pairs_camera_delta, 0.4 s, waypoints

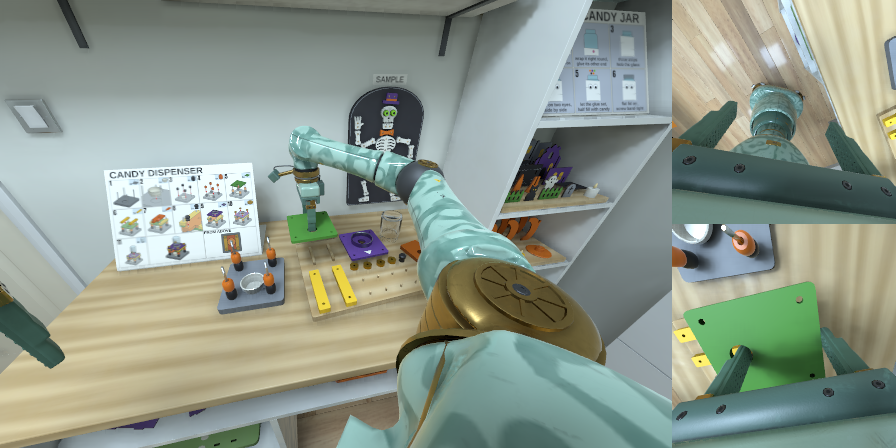R -79 -14 659, -1 86 51, -28 -49 83, 84. L -280 136 148, 0 85 53, 51 -45 73, 110. Base. Head -60 32. Camera 479, 0 -85 -53

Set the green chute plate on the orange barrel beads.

R: position x=-141 y=+38 z=-71 rotation rx=+0.3 ry=+4.3 rz=+1.5 grip=-8 | L: position x=+0 y=+0 z=+0 | base forward=+0 left=+0 turn_left=+0.0
